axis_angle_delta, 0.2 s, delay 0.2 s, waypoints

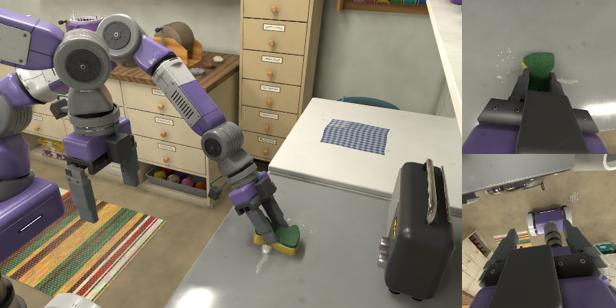R 424 67 199, 0 0 -100, 0 -100 0, 94. L 650 280 26, 62 -15 -77, -19 -98 4, 39. Camera 793 -295 553, -34 80 -50, 92 40 0

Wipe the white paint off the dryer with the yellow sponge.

right position: 0.0 0.0 0.0
left position: -0.1 -5.3 -0.4; rotation: -0.85 0.53 -0.03 0.5; gripper: 3.7
